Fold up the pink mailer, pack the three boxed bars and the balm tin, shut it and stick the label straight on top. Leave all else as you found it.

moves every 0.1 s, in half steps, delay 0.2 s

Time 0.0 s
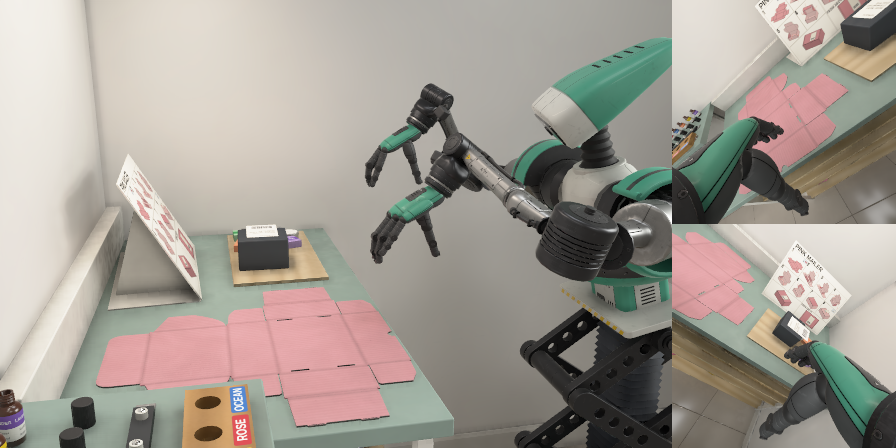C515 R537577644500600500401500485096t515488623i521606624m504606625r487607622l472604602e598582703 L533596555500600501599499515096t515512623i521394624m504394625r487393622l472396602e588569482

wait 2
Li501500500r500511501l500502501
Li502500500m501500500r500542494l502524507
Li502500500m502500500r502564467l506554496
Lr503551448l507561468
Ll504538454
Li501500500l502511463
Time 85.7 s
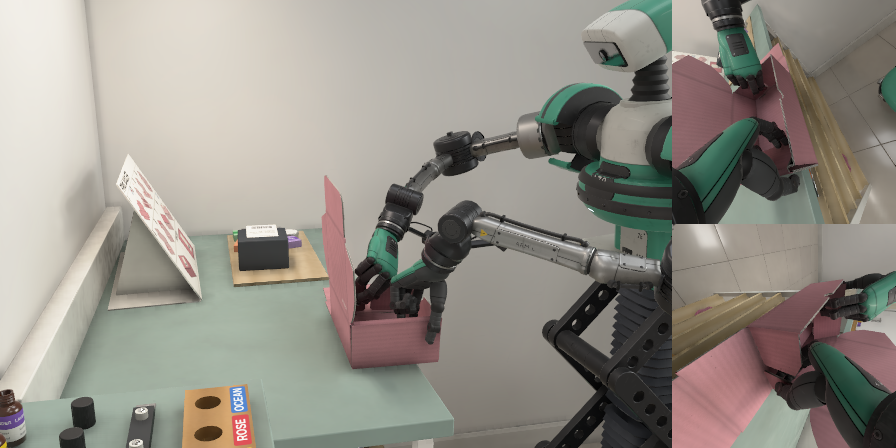C515 R510619560431572503521525406000t516543623i523557625m506555625r490543556l478542551e575562654 L534617507489597479540485410048t516482624i524421625m506417625r490459564l478460557e619575456

L490512497488526496500t500495499i500505500m500505499
L493510498475514497500t500495499i500505500m500504499
L497506499471504496500t500496499m500504499
L499500496480500497500t500497500i500504500m500503500
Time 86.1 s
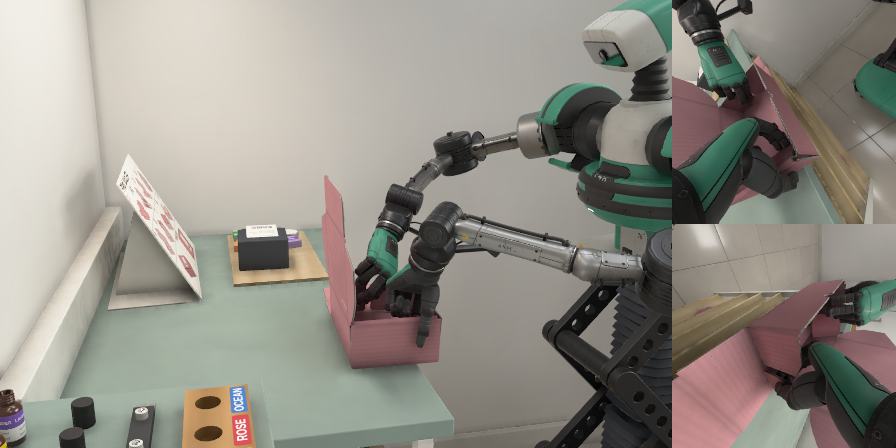C515 R510619560431572503521525406000t516543623i523557625m506555625r490543556l478542551e575562654 L532619507488596477519479404038t516477624i524425625m506422625r490460563l478460557e614574459

L500498496491500499500t500497500i500504500
Lt500496499i499505499m500502500
Lt500497500m500502500
Li499506499m500503500
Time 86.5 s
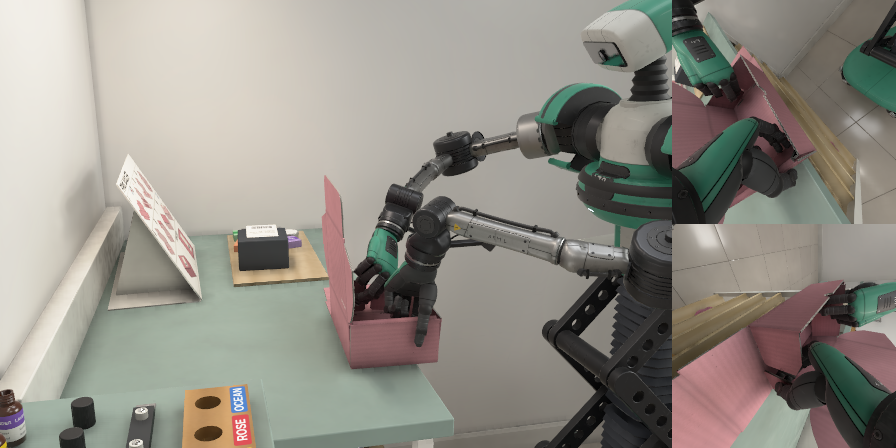C515 R510619560431572503521525406000t516543623i523557625m506555625r490543556l478542551e575562654 L532619506489593465517467407032t516473623i524427625m506426624r490460563l478460557e611572461

Lt500497500
Lt500495499i500506499m500503500r500500499l501500499
Lt500493498i500506499m500503499
Lt501492498i500507499m500504499
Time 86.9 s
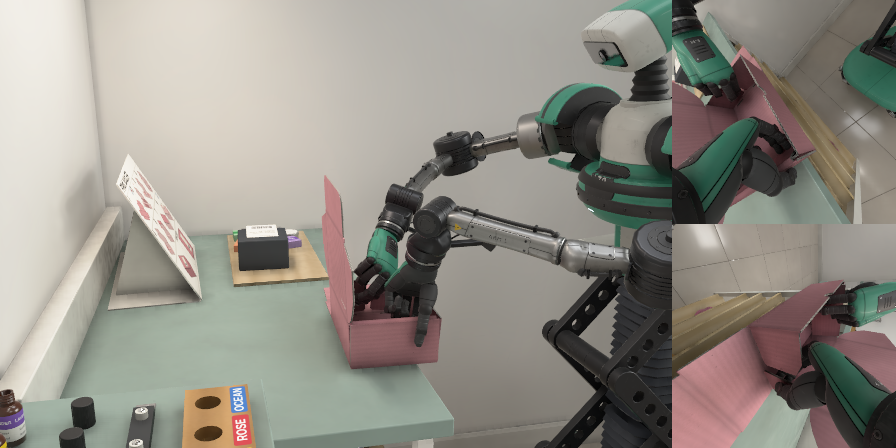C515 R510619560431572503521525406000t516543623i523557625m506555625r490543556l478542551e575562654 L532619506489593465518467407028t515472624i523430625m506428624r490460563l478460557e611572461

Lt501491498l500500499
Lt501491498i499506499m500503500r500499499
Lt500489498i499506499m500503500
Lt500489497i499507498m500504499
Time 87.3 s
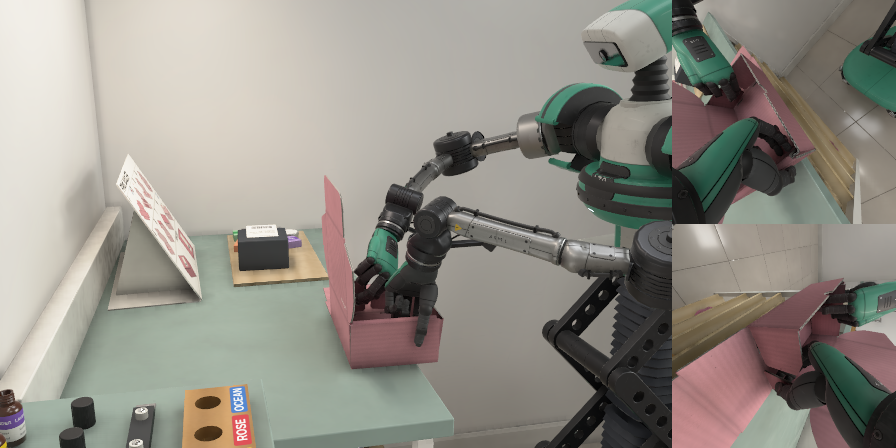C515 R510619560431572503521525406000t516543623i523557625m506555625r490543556l478542551e575562654 L532619505489593465518467407021t516469623i524434625m506432623r490460562l479460556e611572461

Lt500488496i499508498m500504499r499500499l500500499
Lt501487496i499508498m500504499
Lt501488496i499508498m500503499
Lt501488496i500508498m500503499
